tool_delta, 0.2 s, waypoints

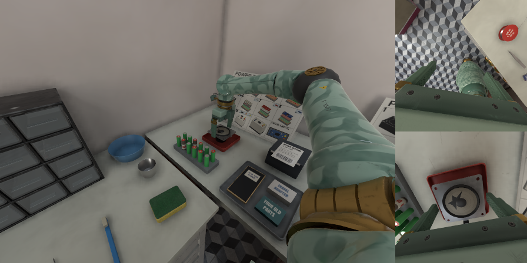R 117 383 584, -1 100 1, 72 0 70, 110. L -426 308 -337, 0 100 1, 20 -1 98, 110. Base. Head -44 34. Camera 1265, 0 56 83, 100 0 0

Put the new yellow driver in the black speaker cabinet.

R500499487499500500500 L500500500 B500500500
